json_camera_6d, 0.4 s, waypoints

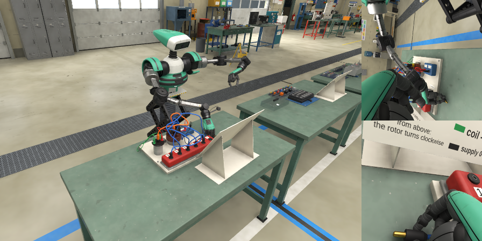R 230 116 1672, 15 85 51, 15 49 -86, 3, tips 13 32 125, 20 56 126, 6 44 64, -10 41 57, -21 41 52. L 419 -279 1804, 3 100 -10, 99 -2 11, 16, tips 15 -25 124, 15 -69 125, 6 -43 74, -10 -40 66, -21 -39 59. Base. Camera 917, 4 -88 -48
{"right": {"position": [0.230, 0.116, 1.672], "rotation": [0.977, -0.204, 0.059, 0.154, 0.489, -0.858], "gripper": 0.003, "thumb": [0.013, 0.032, 0.125], "index": [0.020, 0.056, 0.126], "middle": [0.006, 0.044, 0.064], "ring": [-0.010, 0.041, 0.057], "little": [-0.021, 0.041, 0.052]}, "left": {"position": [0.419, -0.279, 1.804], "rotation": [-0.104, 0.099, 0.990, 0.994, -0.015, 0.106], "gripper": 0.016, "thumb": [0.015, -0.025, 0.124], "index": [0.015, -0.069, 0.125], "middle": [0.006, -0.043, 0.074], "ring": [-0.010, -0.040, 0.066], "little": [-0.021, -0.039, 0.059]}, "base": [0.000, 0.000, 0.000]}

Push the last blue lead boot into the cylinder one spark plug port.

{"right": {"position": [0.258, 0.108, 1.687], "rotation": [0.947, -0.272, 0.172, 0.287, 0.475, -0.832], "gripper": 0.000, "thumb": [0.016, 0.042, 0.122], "index": [0.018, 0.047, 0.123], "middle": [0.006, 0.045, 0.063], "ring": [-0.010, 0.043, 0.057], "little": [-0.021, 0.041, 0.051]}, "left": {"position": [0.419, -0.279, 1.804], "rotation": [-0.104, 0.099, 0.990, 0.994, -0.015, 0.106], "gripper": 0.016, "thumb": [0.015, -0.025, 0.124], "index": [0.015, -0.068, 0.125], "middle": [0.006, -0.044, 0.074], "ring": [-0.010, -0.040, 0.066], "little": [-0.021, -0.040, 0.059]}, "base": [0.000, 0.000, 0.000]}
